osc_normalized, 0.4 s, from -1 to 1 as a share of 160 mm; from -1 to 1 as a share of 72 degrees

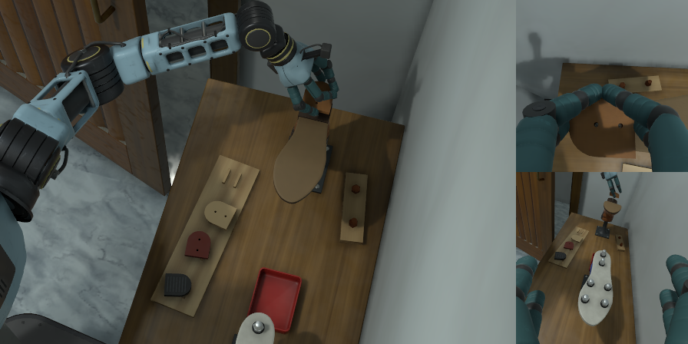R 493 -77 411, -14 92 -36, 93 25 26, 112, tips 19 -66 131, 19 66 131, -19 66 131, -19 -66 131. L 425 680 279, 63 11 -77, 18 -98 1, 0, tips 19 6 130, 19 -7 131, -19 -39 131, -19 39 131. Base. Camera 602 -181 1706, -14 41 -90, 92 39 3

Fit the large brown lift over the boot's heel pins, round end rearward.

[0.000, 0.000, 0.000, 0.000, 0.000, 0.000, -1.00, 0.000, 0.000, 0.000, 0.000, 0.000, 0.000, 0.000, 0.000, 0.000, 0.000, 0.000, 0.000, -0.003, -0.001, -0.026, 0.000, 0.000, 0.000, 1.00, 0.000, 0.000, 0.000, 0.000, 0.000, 0.000, 0.000, 0.000, 0.000, 0.000, 0.000, 0.000, 0.000, 0.000, 0.000]
